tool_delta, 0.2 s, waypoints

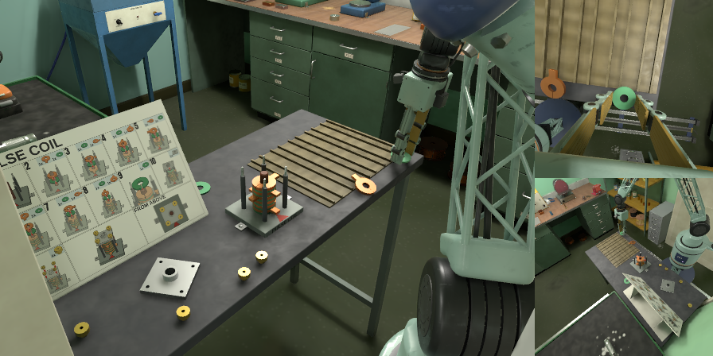R 393 650 1116, -8 99 8, 69 0 73, 56. Base. Camera 693, 0 55 83, 100 0 0

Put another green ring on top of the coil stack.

R513474463500499500491 B500500500
